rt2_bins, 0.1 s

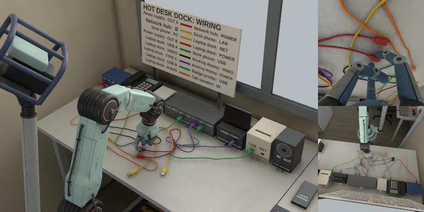R 420 116 18, -7 21 -98, -32 92 22, 34, tips 0 29 102, 20 11 147, -19 12 147. Base. Camera -497 -860 1179, 59 56 -58, 65 -76 -7

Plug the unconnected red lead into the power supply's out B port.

0 127 128 128 128 128 124 195 128 128 128 128 128 128 128 128 128 128 128 128
